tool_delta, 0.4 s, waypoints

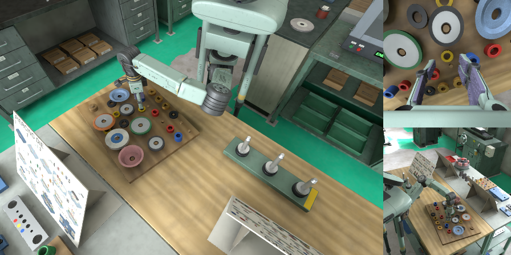R -209 746 660, 0 100 0, -26 0 97, 52. Base. Camera 835, 4 82 57, 100 -5 0

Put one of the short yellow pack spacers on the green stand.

R503500549500501499500 B500500500
